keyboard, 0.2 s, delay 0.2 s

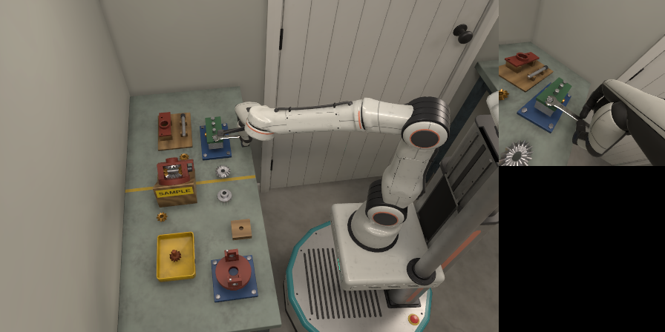R -22 1070 902, -7 99 10, -14 -11 98, 0, tips 26 53 155, 26 80 157, 9 64 89, -15 61 80, -31 53 77. Base. Camera 1147, 0 81 59, 100 0 0

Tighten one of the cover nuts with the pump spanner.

> d14 r1 s19 e8
